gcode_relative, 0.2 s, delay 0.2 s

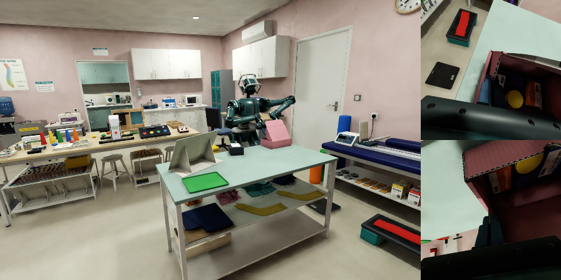R 485 -110 132, 71 -2 -71, 8 100 5, 3. L 486 104 131, 70 0 -71, 5 -100 5, 3. Base. Camera 2034 -1395 609, -88 39 -26, 42 91 -5

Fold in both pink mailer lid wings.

T1 G91 G1 X0.0 Y0.0 Z0.0 A0.0 B0.0 C0.0 S0.4
T2 G91 G1 X0.0 Y0.0 Z0.0 A0.0 B0.0 C0.0 S0.4
